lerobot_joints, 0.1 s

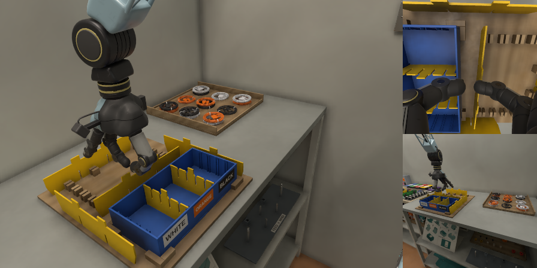R joints -19 35 1 106 0 39 15, 670 213 968, 1 1 -100, 100 7 1, 12, tips 0 -19 157, 30 121 160, 0 16 160, -30 124 158. Torso joints 550. Base. Camera 180 476 1339, 62 -62 -49, -73 -68 -5
{"j1.pos": -18.7, "j2.pos": 34.8, "j3.pos": 0.6, "j4.pos": 106.2, "j5.pos": -0.3, "j6.pos": 38.6, "j7.pos": 15.2, "grip.pos": 8, "thumb_x.pos": 0.0, "thumb_y.pos": -18.9, "thumb_z.pos": 157.2, "index_x.pos": 30.3, "index_y.pos": 121.4, "index_z.pos": 160.0, "middle_x.pos": 0.0, "middle_y.pos": 16.4, "middle_z.pos": 159.9, "ring_x.pos": -30.3, "ring_y.pos": 123.9, "ring_z.pos": 157.7, "t1.pos": 550.3, "forward.pos": 0.0, "left.pos": 0.0, "turn_left.pos": 0.0}

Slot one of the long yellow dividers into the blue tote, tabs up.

{"j1.pos": -18.6, "j2.pos": 35.4, "j3.pos": 0.6, "j4.pos": 105.5, "j5.pos": -0.3, "j6.pos": 38.6, "j7.pos": 15.1, "grip.pos": 9, "thumb_x.pos": 0.0, "thumb_y.pos": -19.5, "thumb_z.pos": 157.5, "index_x.pos": 30.3, "index_y.pos": 125.9, "index_z.pos": 155.9, "middle_x.pos": 0.0, "middle_y.pos": 17.0, "middle_z.pos": 160.1, "ring_x.pos": -30.3, "ring_y.pos": 124.9, "ring_z.pos": 157.3, "t1.pos": 550.2, "forward.pos": 0.0, "left.pos": 0.0, "turn_left.pos": 0.0}
